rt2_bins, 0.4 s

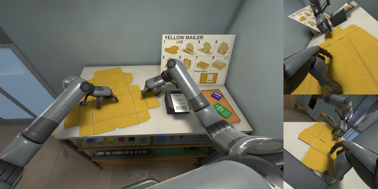R 562 -207 20, 3 20 -98, 16 97 20, 40, tips 17 7 116, 27 84 117, 6 44 75, -13 41 67. L 580 37 16, 1 -3 -100, -24 97 -3, 66, tips 17 12 121, 28 -96 126, 6 -44 75, -13 -40 66. Base. Head -17 50. Camera 120 -24 592, 62 -19 -77, -29 -96 0

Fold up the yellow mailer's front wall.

0 128 134 145 128 128 128 189 128 129 128 128 128 128 128 128 128 128 128 128 128 127 128 128 128 128 121 128 128 128 128 128 128 128 128 128 128 128 128 128 128 128 128 128
